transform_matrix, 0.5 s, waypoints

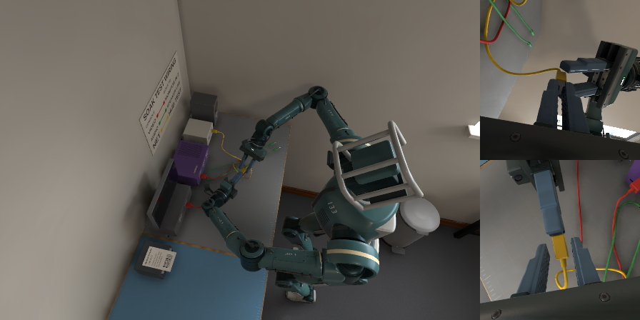R 462 -161 131, 26 57 -78, 91 -41 0, 28. L 476 -126 123, -40 -91 -6, -4 -5 100, 7. Base. Camera 373 539 1271, 9 -54 -84, -98 -21 4
right matrix: 0.322 0.910 0.260 0.462 0.709 -0.414 0.571 -0.161 0.627 0.001 -0.779 0.131; gripper: 0.028
left matrix: 0.915 -0.037 -0.402 0.476 -0.404 -0.052 -0.913 -0.126 0.013 0.998 -0.063 0.123; gripper: 0.007
base: 0.000 0.000 0.000

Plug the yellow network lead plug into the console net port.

right matrix: 0.316 0.913 0.257 0.464 0.711 -0.408 0.573 -0.158 0.628 0.002 -0.779 0.130
left matrix: 0.915 -0.039 -0.402 0.477 -0.403 -0.052 -0.914 -0.126 0.015 0.998 -0.063 0.123; gripper: 0.000
